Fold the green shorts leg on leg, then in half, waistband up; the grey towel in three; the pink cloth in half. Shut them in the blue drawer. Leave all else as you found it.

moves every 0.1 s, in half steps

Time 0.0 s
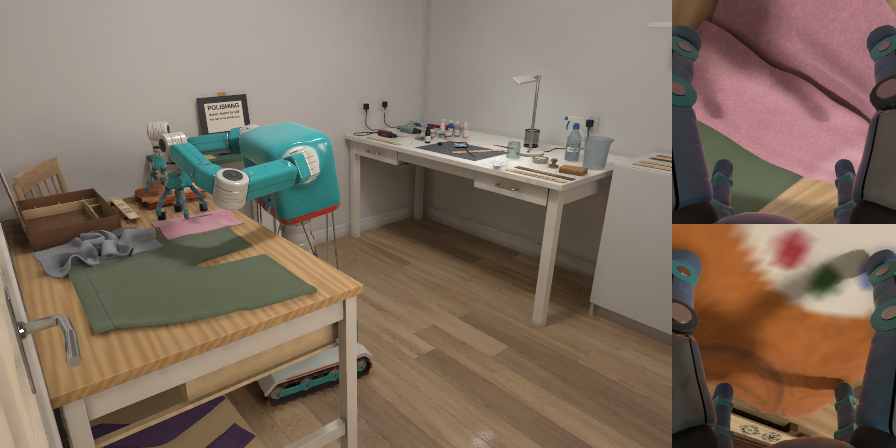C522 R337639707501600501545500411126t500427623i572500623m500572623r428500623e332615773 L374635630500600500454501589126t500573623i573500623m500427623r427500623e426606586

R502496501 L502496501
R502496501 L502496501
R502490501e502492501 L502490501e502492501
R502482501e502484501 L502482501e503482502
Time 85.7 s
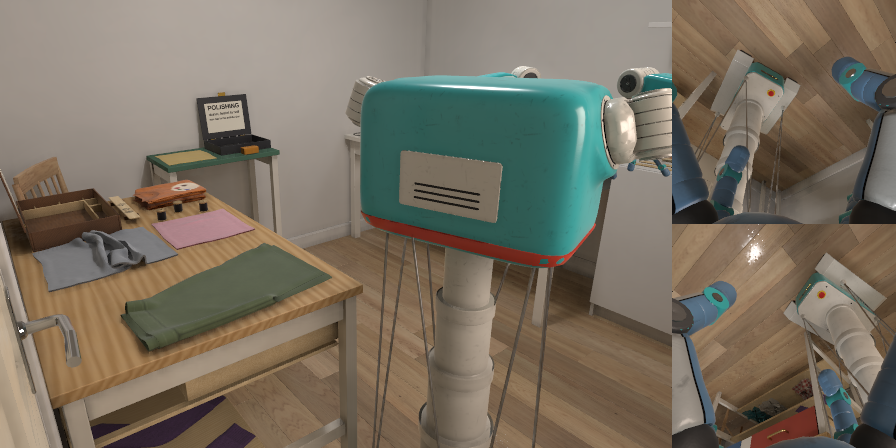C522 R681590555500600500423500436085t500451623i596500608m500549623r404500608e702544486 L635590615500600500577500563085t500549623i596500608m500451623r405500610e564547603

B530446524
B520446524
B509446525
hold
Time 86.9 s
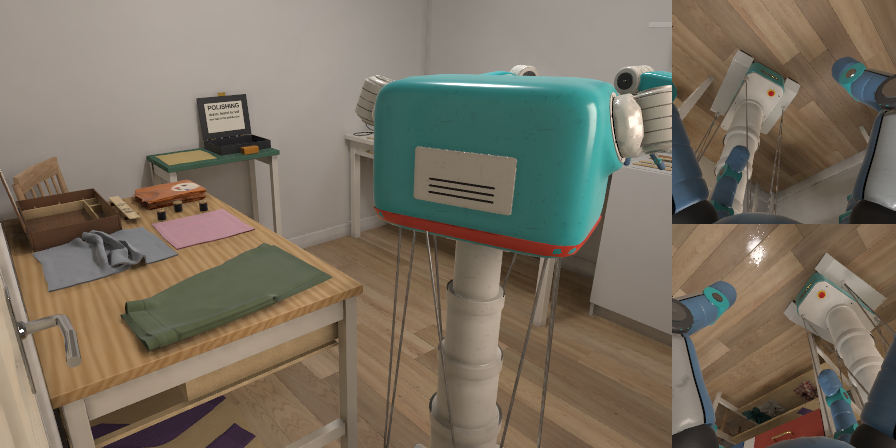C522 R684590567500600500425500433085t500451623i596500608m500549623r404500608e709544498 L636590624500600501575499566085t500549623i596500608m500451623r405500610e566547610

B500500500
B501500502
B501501502
B502500508
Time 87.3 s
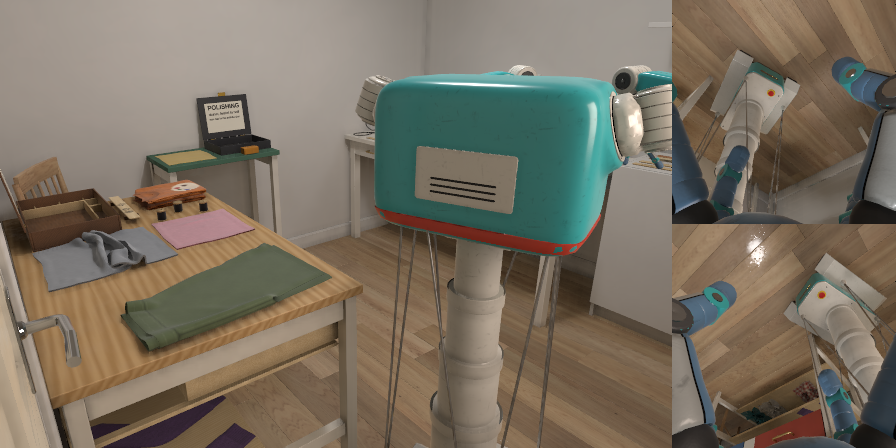C522 R685590569500600500426500433085t500451623i596500608m500549623r404500608e709544501 L636590627500600500574500567085t500549623i596500608m500451623r405500610e566547611

B506500523
R496496500 L496496500 B510501536
L496500505 B514502544
B517503549
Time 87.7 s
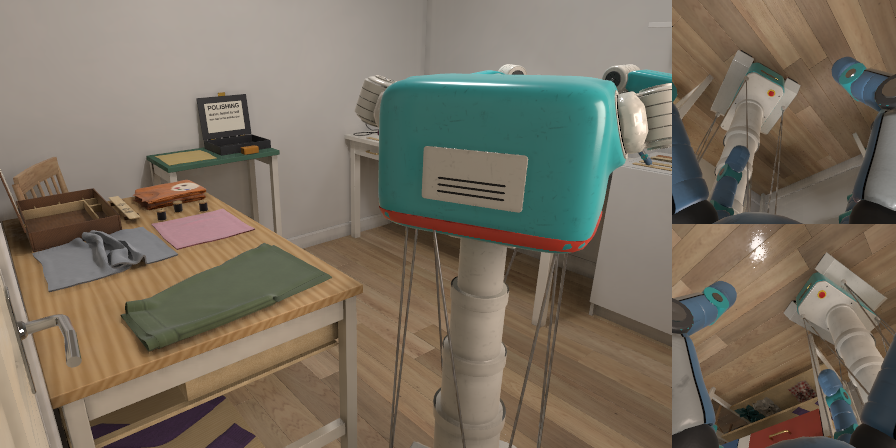C522 R681590580500600500431500427085t500451623i596500608m500549623r404500608e711544514 L628590633500600501569499572085t500549623i596500608m500451623r405500610e560547614

R501498502 B520505553
L497496499 B523507555
B526509554
B528511552
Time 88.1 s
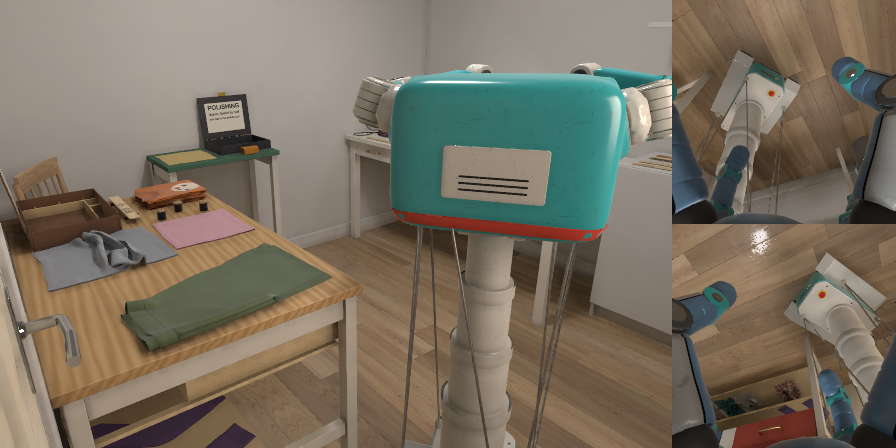C522 R671590603500600500445500417085t500451623i596500608m500549623r404500608e711544549 L610590646500600501556499583085t500549623i596500608m500451623r405500610e543547615

B530513549
B531515551
B533518554
B535520557
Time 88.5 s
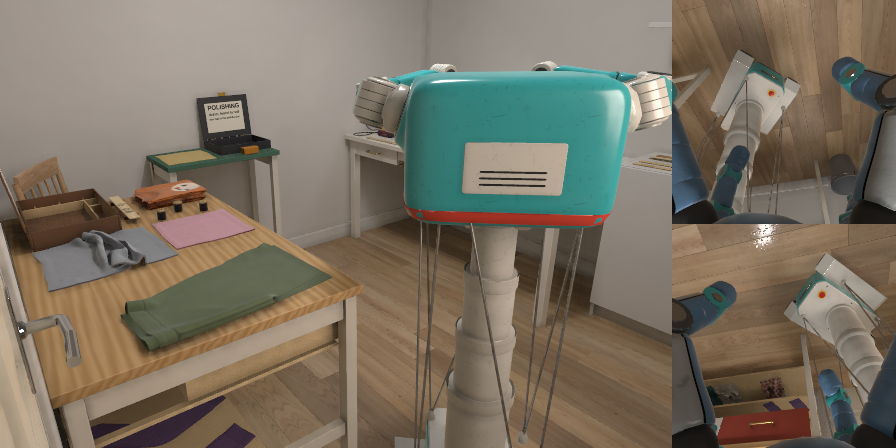C522 R654590631500600500464500407085t500451623i596500608m500549623r404500608e705544587 L584590660500600501536499593085t500549623i596500608m500451623r405500610e526547616

L498498502 B536522560
B536524561
R498496498 B536527561
B536530560
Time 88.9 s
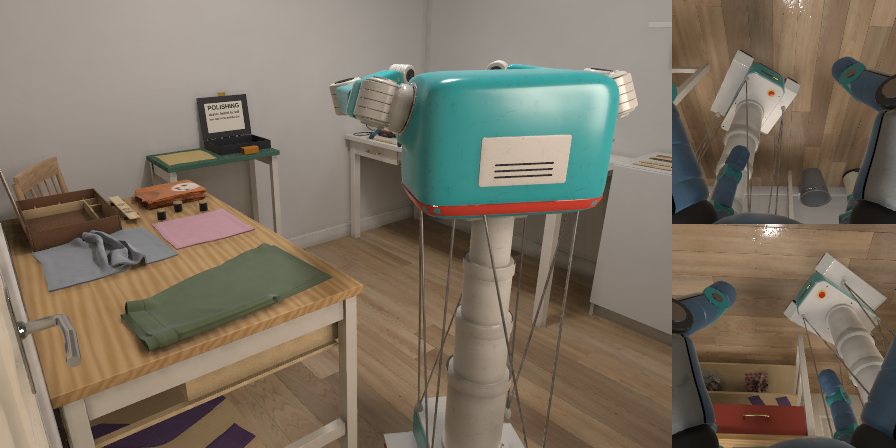C522 R624590662500600500491500400085t500451623i596500608m500549623r404500608e688544629 L549590671500600501509499600085t500549623i596500608m500451623r405500610e507547613

B536532560
B534534558
B533537557
R499496497 B532539553
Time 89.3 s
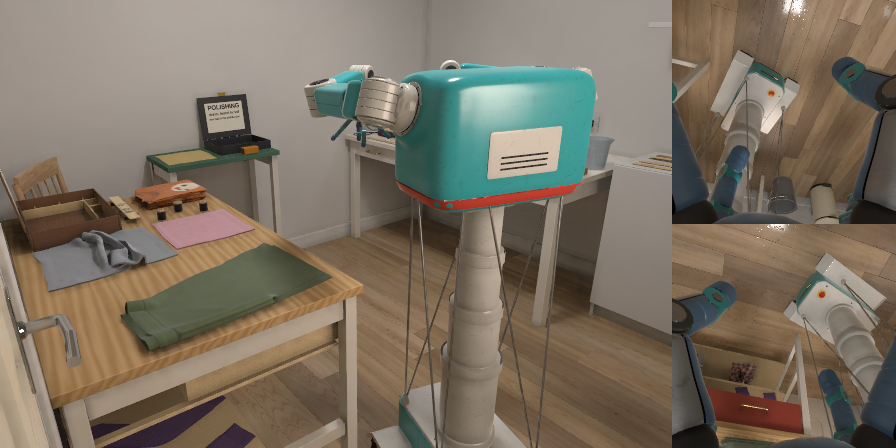C522 R591590682500600500515500401085t500451623i596500608m500549623r404500608e661544666 L516590673500600500485499599085t500549623i596500608m500451623r405500610e490547606

B531542550
B529544547
L499496497 B526547542
B524549536
